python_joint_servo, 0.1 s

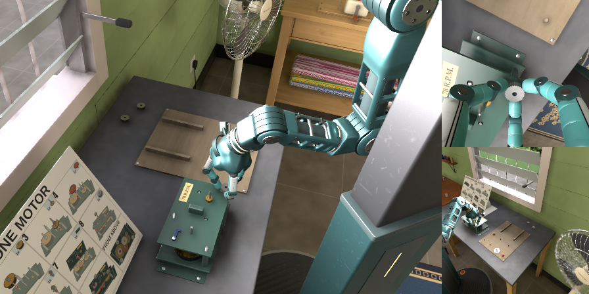R joints -83 -15 128 -23 -79 -146, 152 270 96, 0 -1 -100, -68 -73 0, 24, tips 0 -20 153, 17 10 152, -17 10 152. Torso joints 751. Base. Camera -434 617 892, 63 -34 -70, -40 -91 9
arm.servo_j([-1.453, -0.256, 2.227, -0.393, -1.378, -2.554])
arm.gripper.move(0.024)
arm.move_thumb(0.000, -0.020, 0.153)
arm.move_index(0.017, 0.010, 0.152)
arm.move_middle(-0.017, 0.010, 0.152)
torso.move(0.751)
base.move(0.000, 0.000, 0.000)

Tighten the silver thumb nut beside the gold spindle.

arm.servo_j([-1.544, -0.173, 2.158, -0.639, -1.651, -2.111])
arm.gripper.move(0.004)
arm.move_thumb(0.000, -0.006, 0.146)
arm.move_index(0.001, 0.000, 0.142)
arm.move_middle(-0.001, 0.000, 0.142)
